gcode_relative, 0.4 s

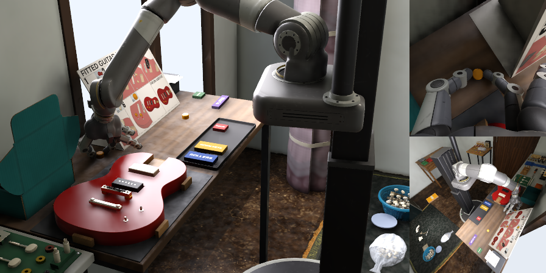R 689 14 25, 34 -33 -88, -71 -71 -1, 23, tips 0 -24 176, 30 125 157, 0 22 178, -30 125 157. Base. Camera -62 1448 855, 24 -86 -45, -97 -25 -3

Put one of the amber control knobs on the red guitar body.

G91 G1 X0.0 Y0.0 Z0.0 A0.0 B0.0 C0.0 S5.2
M100 (thumb) 0.0 6.2 -3.7
M100 (index) 0.0 -8.6 7.9
M100 (middle) 0.0 -11.9 -5.7
M100 (ring) 0.0 -7.1 6.1
